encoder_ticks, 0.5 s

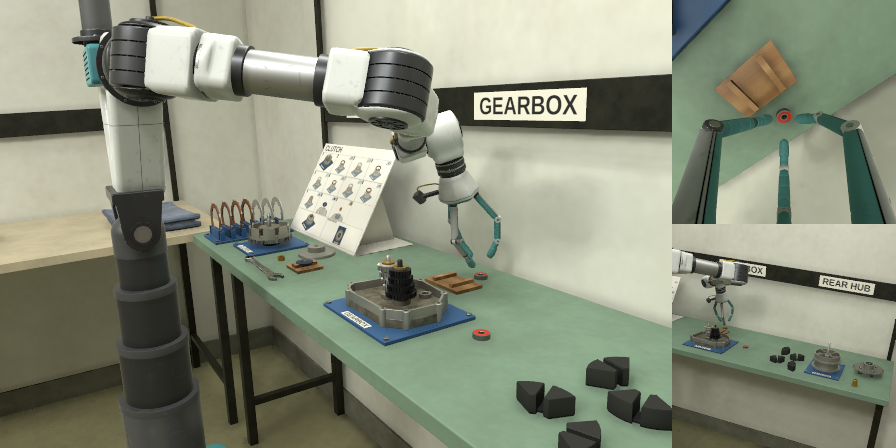R joints 80 44 -101 99 61 -65 40, 676 -210 54, 31 -1 -95, 86 42 28, 41, tips 0 -27 200, 23 14 200, -23 14 200. Torso joints 396. Base. Camera -119 -1145 416, 43 88 -22, 89 -45 -6
2962,2546,896,3177,2747,1313,2498,41,0,-27,200,23,14,200,-23,14,200,396,0,0,2048

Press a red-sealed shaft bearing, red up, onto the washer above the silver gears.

2961,2388,928,2864,3010,1209,2259,41,0,-27,200,23,14,199,-23,14,200,396,0,0,2048
